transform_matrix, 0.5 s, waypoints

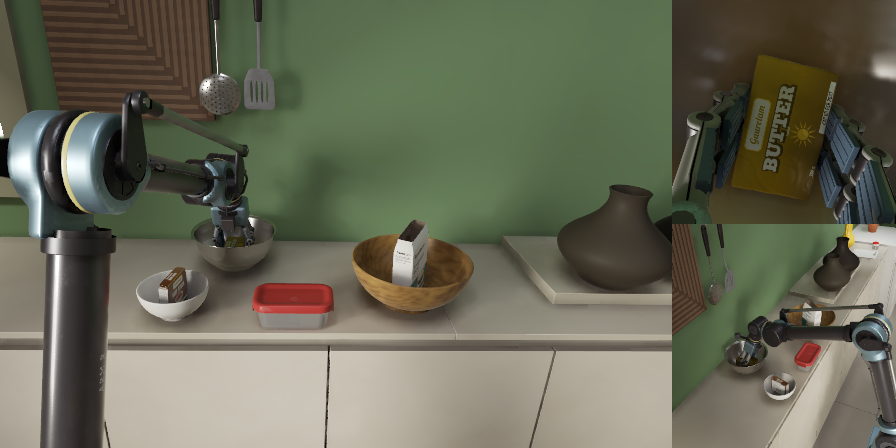R 1023 -86 51, 36 0 -93, -1 -100 0, 61. Camera -113 -283 591, 92 -6 -38, -5 -100 4
matrix: 0.934 -0.008 0.357 1.023 -0.008 -1.000 -0.002 -0.086 0.357 -0.001 -0.934 0.051; gripper: 0.061

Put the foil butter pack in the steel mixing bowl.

matrix: 0.934 -0.008 0.358 1.021 -0.008 -1.000 -0.002 -0.086 0.358 -0.001 -0.934 0.059; gripper: 0.076
